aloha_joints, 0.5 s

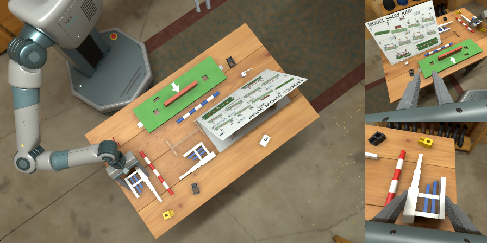R joints 32 58 -35 116 -146 87 61, 623 -455 839, 53 -22 -82, -38 -93 0, 89. L joints 75 67 -39 132 -85 85 24, 509 262 1153, 49 -41 -77, -65 -76 0, 30. Torso joints 668. Base. Camera 760 -302 2292, -7 12 -99, 85 53 1
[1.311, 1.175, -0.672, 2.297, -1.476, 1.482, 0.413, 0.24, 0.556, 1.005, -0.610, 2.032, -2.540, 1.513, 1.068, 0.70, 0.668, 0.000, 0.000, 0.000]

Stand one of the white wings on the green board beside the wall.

[1.311, 1.176, -0.672, 2.298, -1.476, 1.481, 0.413, 0.26, 0.574, 1.023, -0.589, 2.064, -2.490, 1.523, 1.055, 0.62, 0.668, 0.000, 0.000, 0.000]
